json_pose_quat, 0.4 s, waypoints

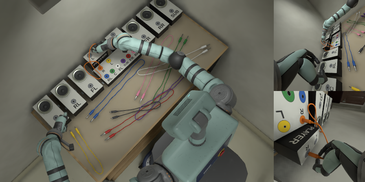R 799 -91 134, 81 -11 -57, 14 99 0, 4, tips 14 28 90, 15 52 92, 5 37 59. L 559 311 229, 16 -20 -97, -63 74 -26, 12, tips 14 -22 90, 14 -57 91, 6 -37 62. Base. Camera 134 289 1421, 23 -25 -94, -73 -68 0
{"right": {"position": [0.799, -0.091, 0.134], "rotation": [0.463, 0.060, 0.884, -0.031], "gripper": 0.004, "thumb": [0.014, 0.028, 0.090], "index": [0.015, 0.052, 0.092], "middle": [0.005, 0.037, 0.059]}, "left": {"position": [0.559, 0.311, 0.229], "rotation": [0.043, -0.342, 0.931, -0.122], "gripper": 0.012, "thumb": [0.014, -0.022, 0.090], "index": [0.014, -0.057, 0.091], "middle": [0.006, -0.037, 0.062]}, "base": [0.000, 0.000, 0.000]}

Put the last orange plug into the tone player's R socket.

{"right": {"position": [0.801, -0.091, 0.139], "rotation": [0.464, 0.060, 0.883, -0.031], "gripper": 0.009, "thumb": [0.014, 0.024, 0.091], "index": [0.015, 0.055, 0.092], "middle": [0.005, 0.036, 0.065]}}
